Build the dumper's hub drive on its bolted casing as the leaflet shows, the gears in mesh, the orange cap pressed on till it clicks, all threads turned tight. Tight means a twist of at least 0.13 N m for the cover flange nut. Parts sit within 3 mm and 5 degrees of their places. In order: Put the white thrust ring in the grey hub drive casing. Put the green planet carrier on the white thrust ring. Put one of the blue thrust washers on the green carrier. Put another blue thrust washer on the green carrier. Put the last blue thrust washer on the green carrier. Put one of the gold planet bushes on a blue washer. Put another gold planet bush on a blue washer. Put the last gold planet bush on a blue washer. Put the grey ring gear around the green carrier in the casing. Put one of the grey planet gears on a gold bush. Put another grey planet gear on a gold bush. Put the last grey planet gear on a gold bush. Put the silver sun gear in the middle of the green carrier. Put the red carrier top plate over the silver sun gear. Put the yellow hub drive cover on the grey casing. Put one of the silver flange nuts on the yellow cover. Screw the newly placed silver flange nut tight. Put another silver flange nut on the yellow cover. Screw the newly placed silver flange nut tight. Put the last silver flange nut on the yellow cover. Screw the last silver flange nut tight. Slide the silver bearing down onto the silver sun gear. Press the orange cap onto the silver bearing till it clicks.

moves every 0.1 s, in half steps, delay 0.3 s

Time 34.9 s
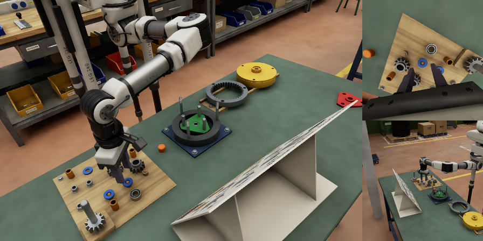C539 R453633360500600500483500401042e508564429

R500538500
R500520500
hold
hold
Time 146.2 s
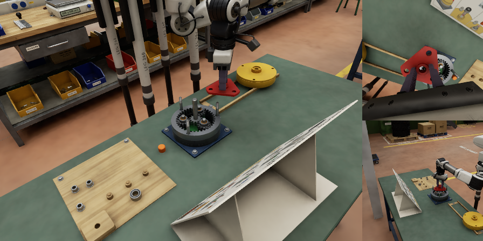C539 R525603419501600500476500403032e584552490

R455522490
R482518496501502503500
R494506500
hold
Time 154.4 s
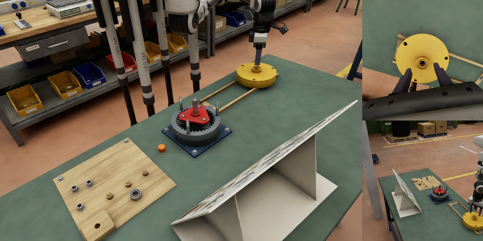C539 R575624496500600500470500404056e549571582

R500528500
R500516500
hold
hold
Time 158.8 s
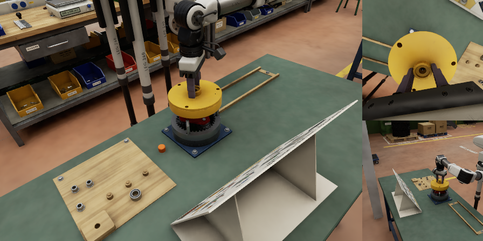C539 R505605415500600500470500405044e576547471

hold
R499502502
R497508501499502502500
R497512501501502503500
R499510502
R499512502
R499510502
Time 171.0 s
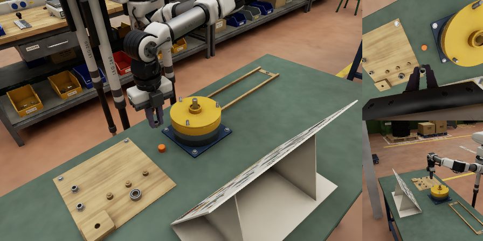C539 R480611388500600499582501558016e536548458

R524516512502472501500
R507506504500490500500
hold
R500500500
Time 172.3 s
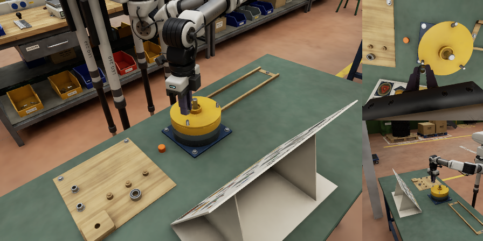C539 R499611397500600500549500587016e544547474

R500524500
R500520500
hold
hold
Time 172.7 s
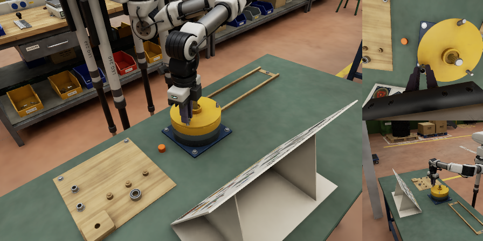C539 R498618397499600501549500587016e545551473

R498504499500546500500
R498504499499592502500
R498504499499612502500
R498504499499614502500
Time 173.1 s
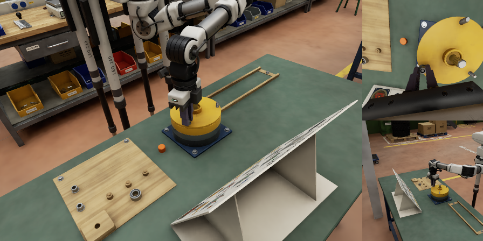C539 R499620397499600501549500587016e545551473

R498504499499616502500e509536499
R498504499499616502500
R498502499499616502500
R498502499499616502500
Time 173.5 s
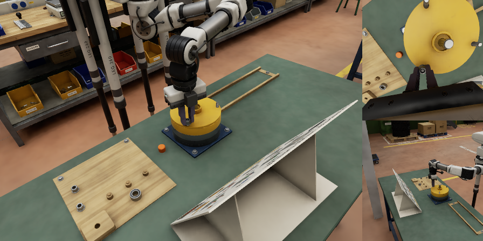C539 R499620397499600501594501534016e546556473

R498502499499616502500
R498502499499616504500
R498502499499616504500e504532499
R498502499499616502500
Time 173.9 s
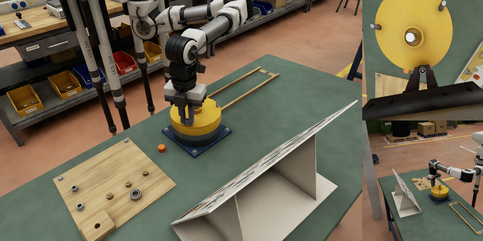C539 R499620397500600501584501445016e547562472

R498502499499616502500
R498502499499616502500
R498502499499616502500
R498502499499616502500
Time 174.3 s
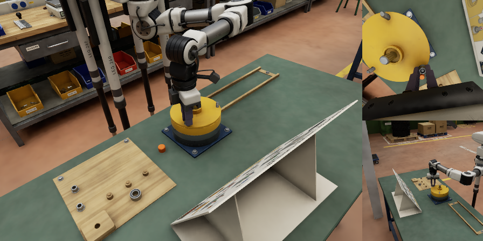C539 R499620397499600500527500404016e548566472

R498502499499616502500e499520496
R498502499499616502500
R498502499499616502500
R498502499499616502500
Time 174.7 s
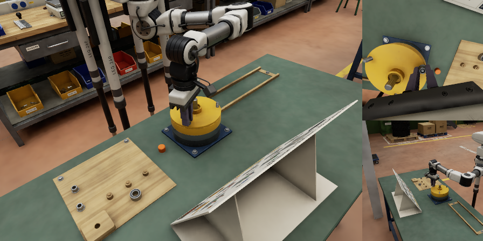C539 R499620397499600500447500415016e548569472

R498502499499616502500e501520498
R498502499499608502500
R498502499499570502500
R498502499499530502500
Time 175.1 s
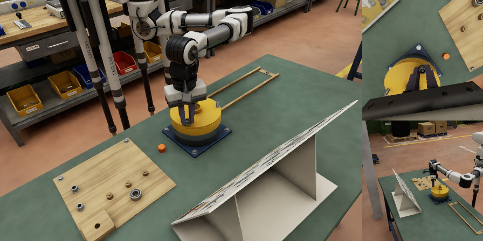C539 R499620397499600500402499481016e548572471

hold
hold
R498502499502500501510
R498502499502500501508
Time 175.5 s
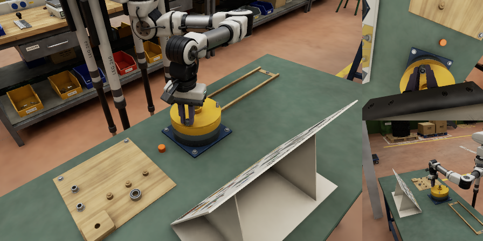C539 R499620397499600500405499532016e548574471

R498502499499500502500
hold
hold
hold
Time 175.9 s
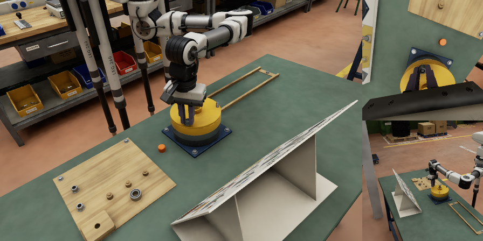C539 R499620397499600501405499532016e548574471

R500498500500492500500
R500500500500452500500
R500500500501408498500
R500500500503384499500
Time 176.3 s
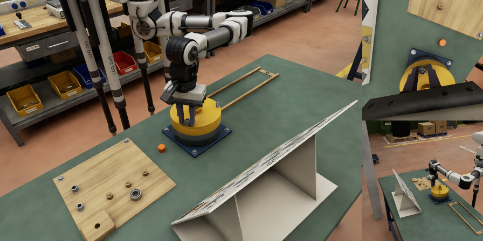C539 R499620397498600500405498532024e548574471

R500500500500380500500
R500500500500380500500
R500500500500380500500
R500500500502378501500
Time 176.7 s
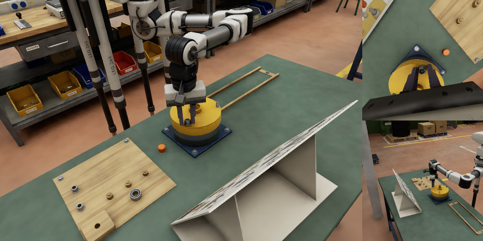C539 R499620397499600501402499478024e548572471

R500500500500378500500e499490502
R502498501501380498500
R502500501500380500500
R500500500500378500500
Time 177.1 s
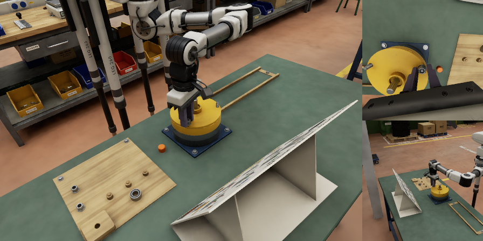C539 R498620397498600500454500411024e548569472

R500500500500378500500
R500500500502380501500
R500500500502380501500
R500500500501380498500
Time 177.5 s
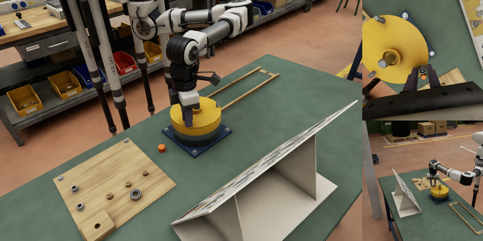C539 R499620397499600500538501408024e548566472

R500500500501378498500
R500500500500378500500
R500498500500380500500
R500500500500380500500
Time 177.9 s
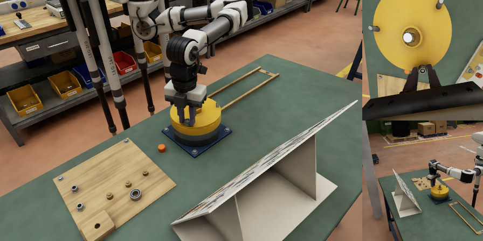C539 R499620397499600501595502470024e547561472

R500500500500380500500
R500500500502378501500
R500500500503378499500
R500500500501380498500
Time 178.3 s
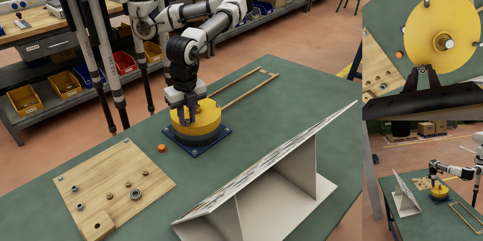C539 R499620397498600500578501563024e546554473

R500498500501388498483e491474501
R500498500500428500500
R500500500500472500500
hold
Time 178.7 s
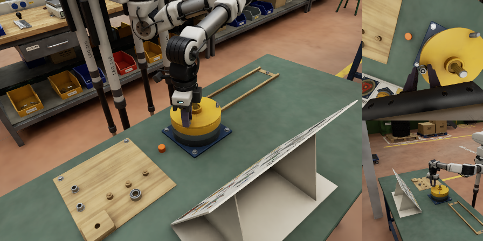C539 R499620397499600500513500599024e544549473

R500500500500500500500
hold
hold
hold
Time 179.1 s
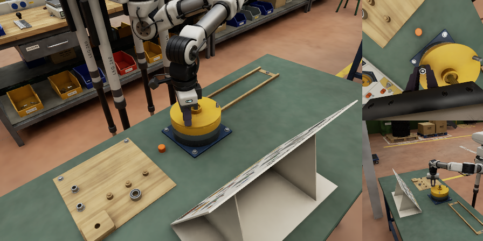C539 R498620397499600500481499598017e543547473

R500500500500548500500
R500500500500596500500
R500500500499618502500
R500500500499620502500
R500500500499622502500
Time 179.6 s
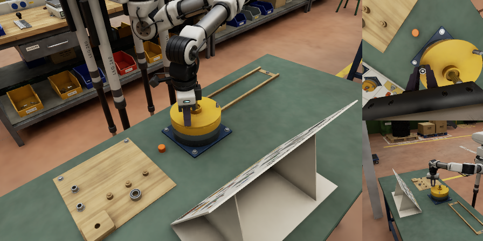C539 R499620397499600501503499600016e544548473

R500502500499620502500
R500502500499620502500e509534499
R498502499499620502500
R498502499499622502500
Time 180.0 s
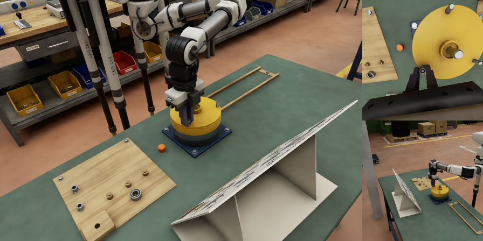C539 R499620397499600501578500562016e546554473

R498502499499620502500
R498502499499620502500
R498502499499620502500e505534497
R498502499501622503500
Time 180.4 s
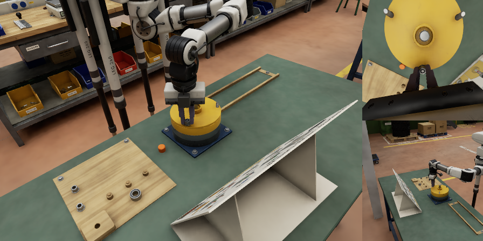C539 R499620397499600501598501480016e547560473

R498502499501622503500
R498502499501620503500
R498502499501620503500
R498502499501620503500
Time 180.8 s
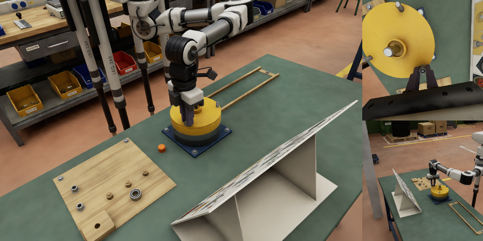C539 R499620397500600500548500412016e548565472

R498502499501622503500
R498502499499622502500e499522496
R498502499499620502500
R498502499501620503500
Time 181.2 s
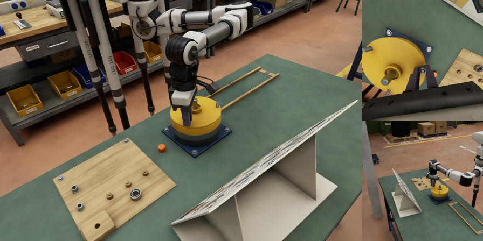C539 R499620397499600500465500406016e548568472

R498502499501620503500
R498502499499620502500
R498502499499614502500e502518501
R498502499499574502500
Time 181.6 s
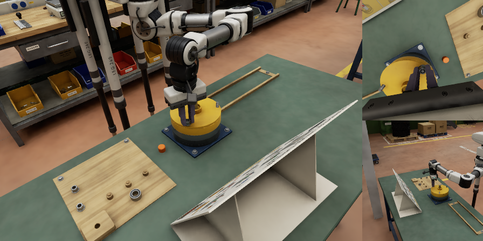C539 R499620397499600500406499467016e548572471

hold
hold
hold
R498502499499500502510
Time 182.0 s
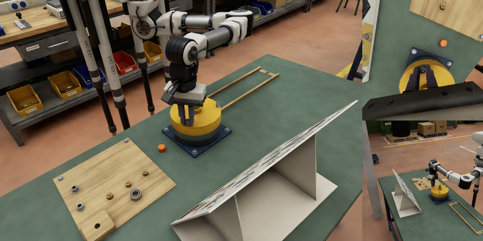C539 R499620397499600500405499531016e548574471

R498502499499500502508
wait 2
R500500500502474501500
R502498501502426501500
R502498501501392498500
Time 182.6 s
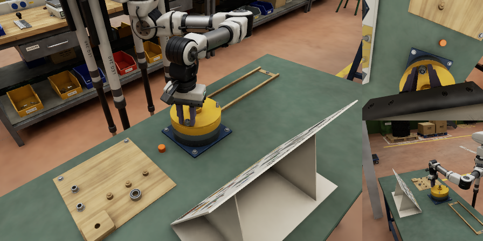C539 R498621397499600500405499531025e548575471

R502500501501380498500
R500500500500380500500
R500500500500380500500
R500500500500380500500
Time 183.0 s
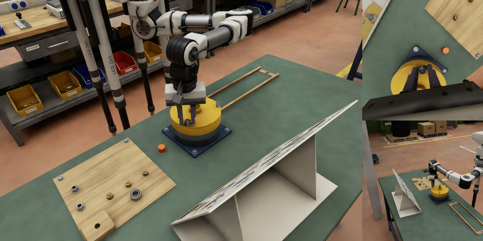C539 R499620397499600501401499487024e548573471

R500500500500378500500
R500500500502378501500
R500500500502380501500
R500500500501380498500
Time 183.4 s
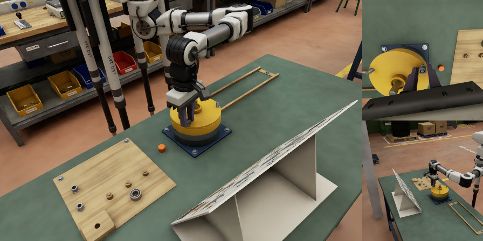C539 R499620397499600500455499411024e548569472

R500500500501380498500
R499500502500378500500
R500500500500378500500e499486504
R500500500500380500500
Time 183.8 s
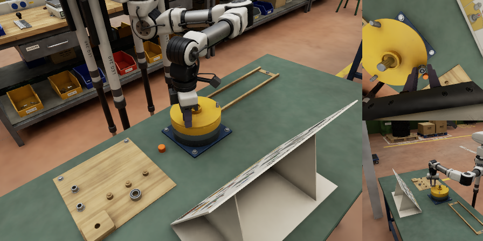C539 R499621397499600500529501404024e548566472

R500500500500380500500
R500498500500380500500
R500498500503378499500
R500500500502378501500
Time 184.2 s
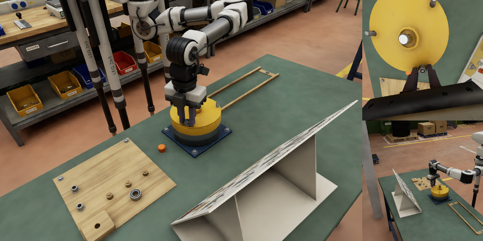C539 R499621397499600500592501461024e547562473

R500500500500380500500
R502500501501380498500
R500500500501380498500
R500500500500378500500
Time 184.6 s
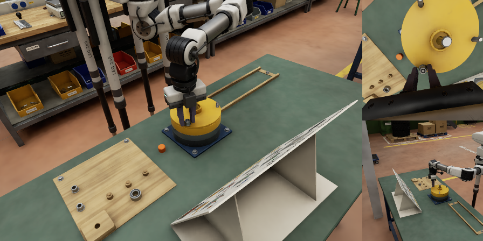C539 R498620397498600501589501546024e546557473

R500500500500378500500
R500500500502406501483
R500500500500452500500
R500500500
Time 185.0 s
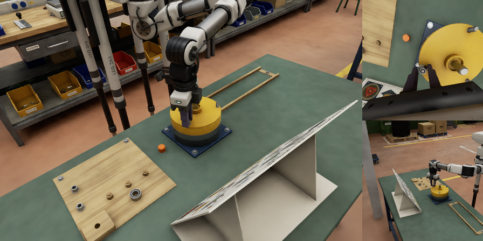C539 R498621397499600500522500598024e545550473

hold
hold
hold
hold
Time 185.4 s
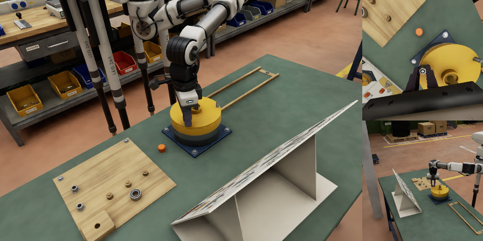C539 R499621397499600500479500598017e543547474

hold
R500500500500548500500e507520498
R500500500500598500500
R500500500500620500500
R500500500500620500500
R500500500499620502500
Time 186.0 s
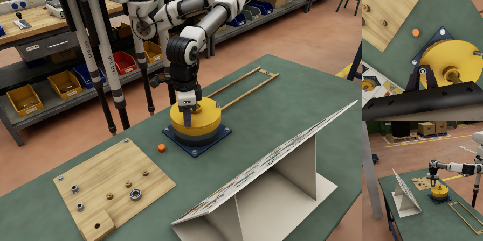C539 R499621397499600500502500600016e544548473

R500500500499620502500e509536499
R500500500499620502500
R498500499499622502500
R498500499499622502500
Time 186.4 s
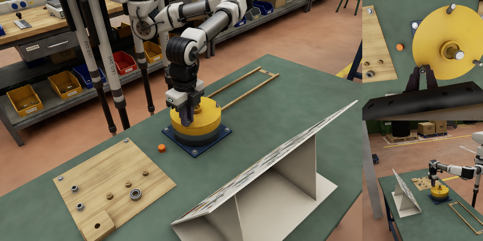C539 R499621397499600501577501563016e546555473

R498500499499620502500
R498500499499620502500
R498500499499622502500e504528499
R498500499499622502500
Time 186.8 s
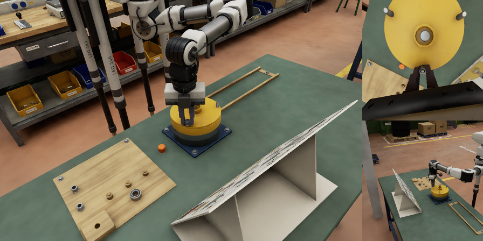C539 R499621397499600501598501481016e547560473

R498500499501622504500
R498500499501620503500
R498500499499620502500
R498500499499622502500
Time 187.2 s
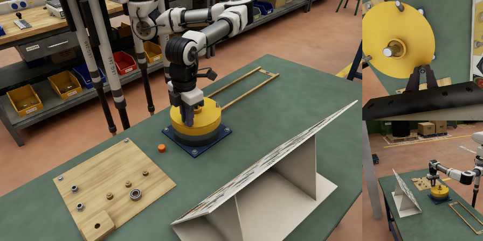C539 R499621397500600500549500413016e548565472

R498500499499622502500e501526496
R498500499499622502500
R498500499499620502500
R498500499499620502500
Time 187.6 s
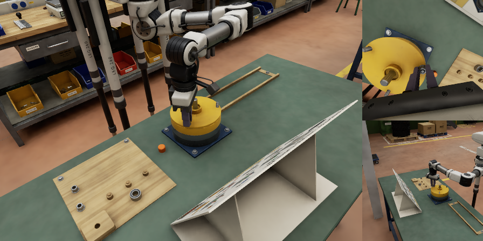C539 R499621397499600500455500411016e548570472

R498500499499622502500
R498500499499622502500
R498500499499614502500e497516495
R498500499501572503500
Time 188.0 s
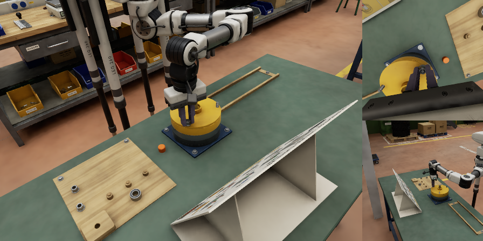C539 R499621397499600500403499478016e548573471

R498500499501528503500
hold
hold
R498500499500500500510
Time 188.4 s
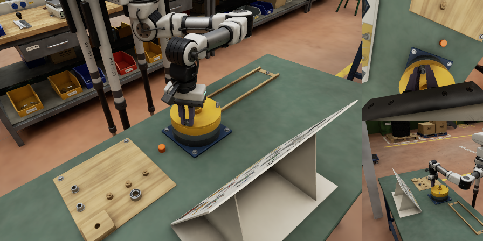C539 R499621397499600501405499531016e548575471

R498500499500500500508
hold
R498500499499498502500
hold
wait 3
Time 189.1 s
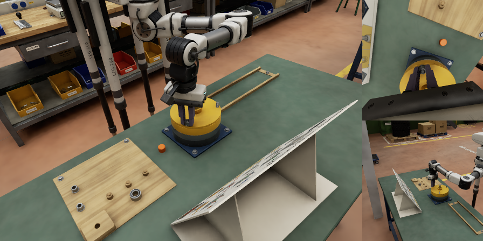C539 R499621397499600500405499532016e548575471

R502500501500492500500
R502500501500450500500
R500500500500406500500
R500500500503384499500
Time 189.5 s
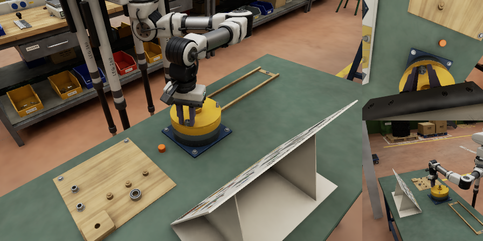C539 R498621397499600500405498531024e548575471

R500500500503380499500
R500500500500380500500
R500500500500380500500
R502500501500380500500
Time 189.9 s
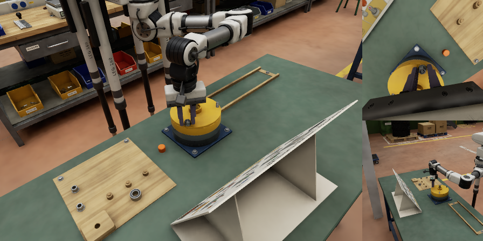C539 R499621397499600501403499477024e548573471

R500500500500378500500
R499500502500378500500
R500500500501380498500
R502500501503380499500
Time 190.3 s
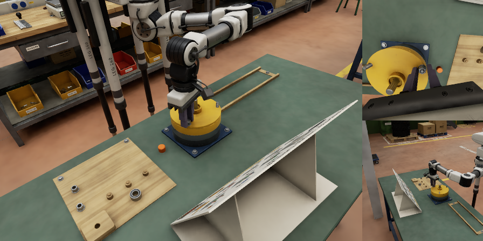C539 R499621397498600500455500411024e548569472

R500500500502378501500
R500500500500378500500
R500500500500380500500
R500500500500380500500
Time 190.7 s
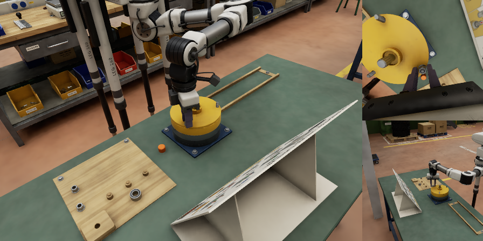C539 R499621397499600501549501413024e547563472

R500500500501380498500
R500498500501378498500
R500498500500378500500
R500500500500380500500
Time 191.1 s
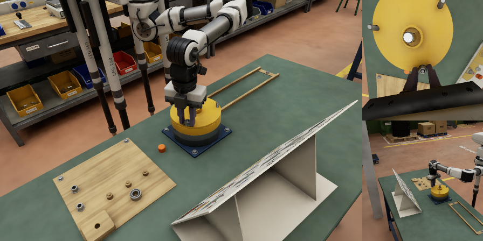C539 R499621397498600501596502471024e547560473

R500500500500380500500
R500500500502380501500
R500500500500380500500e500500500
R500500500501378498500e503508499
